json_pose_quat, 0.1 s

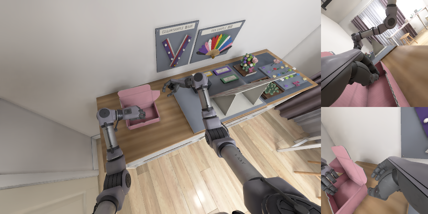R 618 -195 917, -22 74 -64, 94 33 7, 30, tips 15 25 124, 22 69 125, 5 69 125, -11 40 66, -27 37 59. L 523 -1 853, 3 -51 -86, 9 86 -50, 0, tips 15 -44 123, 21 -52 126, 5 -49 124, -11 -40 64, -27 -38 58. Base. Camera 223 -21 1490, 46 -15 -87, -32 -95 0
{"right": {"position": [0.618, -0.195, 0.917], "rotation": [0.330, -0.510, -0.747, -0.269], "gripper": 0.030, "thumb": [0.015, 0.025, 0.124], "index": [0.022, 0.069, 0.125], "middle": [0.005, 0.069, 0.125], "ring": [-0.011, 0.040, 0.066], "little": [-0.027, 0.037, 0.059]}, "left": {"position": [0.523, -0.001, 0.853], "rotation": [0.027, 0.039, 0.964, -0.262], "gripper": 0.000, "thumb": [0.015, -0.044, 0.123], "index": [0.021, -0.052, 0.126], "middle": [0.005, -0.049, 0.124], "ring": [-0.011, -0.040, 0.064], "little": [-0.027, -0.038, 0.058]}, "base": [0.000, 0.000, 0.000]}

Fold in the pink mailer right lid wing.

{"right": {"position": [0.638, -0.197, 0.913], "rotation": [0.354, -0.548, -0.694, -0.305], "gripper": 0.035, "thumb": [0.015, 0.021, 0.124], "index": [0.022, 0.073, 0.125], "middle": [0.005, 0.073, 0.125], "ring": [-0.012, 0.041, 0.065], "little": [-0.027, 0.038, 0.059]}, "left": {"rotation": [0.028, 0.039, 0.964, -0.263], "thumb": [0.016, -0.046, 0.123], "index": [0.021, -0.049, 0.125], "middle": [0.005, -0.048, 0.125], "ring": [-0.011, -0.040, 0.061], "little": [-0.027, -0.038, 0.056]}}
